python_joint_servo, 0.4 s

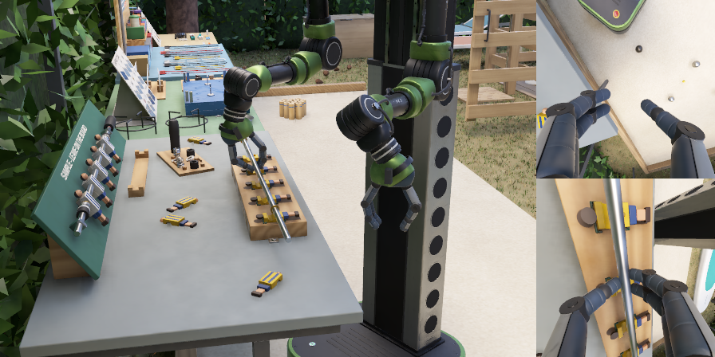R joints -11 -14 105 -11 -79 -139, 339 -156 915, -36 20 -91, -79 45 41, 8, tips 0 -14 144, 12 11 146, -12 12 146. L joints 16 -5 98 -39 -101 -82, 381 380 934, 0 0 -100, -50 87 0, 41, tips 0 30 146, 12 -29 147, -12 -29 146. Torso joints 810. Base. Camera 1357 1241 1514, -57 -75 -35, -79 61 -3
right.servo_j([-0.185, -0.247, 1.836, -0.185, -1.383, -2.425])
right.gripper.move(0.008)
right.move_thumb(0.000, -0.014, 0.144)
right.move_index(0.012, 0.011, 0.146)
right.move_middle(-0.012, 0.012, 0.146)
left.servo_j([0.286, -0.086, 1.715, -0.688, -1.769, -1.425])
left.gripper.move(0.041)
left.move_thumb(0.000, 0.030, 0.146)
left.move_index(0.012, -0.029, 0.147)
left.move_middle(-0.012, -0.029, 0.146)
torso.move(0.810)
base.move(0.000, 0.000, 0.000)

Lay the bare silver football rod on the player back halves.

right.servo_j([-0.187, -0.252, 1.811, -0.188, -1.345, -2.418])
right.gripper.move(0.000)
right.move_thumb(0.000, 0.012, 0.131)
right.move_index(0.012, -0.011, 0.134)
right.move_middle(-0.012, -0.010, 0.135)
left.servo_j([0.286, -0.087, 1.717, -0.688, -1.768, -1.425])
left.gripper.move(0.042)
left.move_thumb(0.000, 0.029, 0.146)
left.move_index(0.012, -0.029, 0.146)
left.move_middle(-0.012, -0.028, 0.146)
base.move(0.000, 0.000, 0.001)
